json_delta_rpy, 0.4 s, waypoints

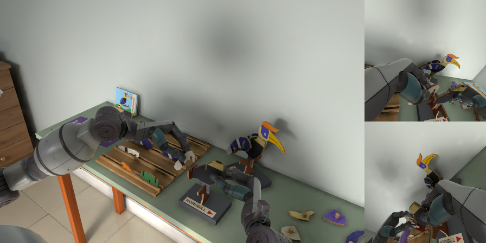R 696 -135 138, 9 100 -2, 99 -9 -10, 1, tips 21 44 153, 34 64 155, 9 68 154. L 707 3 146, 5 -82 -57, -100 -2 -6, 1, tips 22 -47 153, 34 -68 154, 9 -67 154. Base. Camera 115 -422 697, 70 51 -51, 59 -80 1

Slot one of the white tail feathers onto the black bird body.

{"right": {"position": {"x": 0.1, "y": 0.3, "z": -0.3}, "grip": 0.00, "thumb": {"thumb_x": 0.7, "thumb_y": 16.1, "thumb_z": -5.0}, "index": {"index_x": -2.6, "index_y": -10.3, "index_z": -4.1}, "middle": {"middle_x": -0.4, "middle_y": -5.8, "middle_z": -3.1}}, "left": {"position": {"x": 0.2, "y": -3.9, "z": -7.1}, "rotation": {"roll": -0.1, "pitch": 0.1, "yaw": 0.0}, "grip": 0.00, "thumb": {"thumb_x": 1.4, "thumb_y": -15.5, "thumb_z": -5.4}, "index": {"index_x": -2.3, "index_y": 7.9, "index_z": -3.7}, "middle": {"middle_x": -0.6, "middle_y": 7.9, "middle_z": -3.8}}, "base": {"forward": -0.1, "left": 0.0, "turn_left": 0.0}}
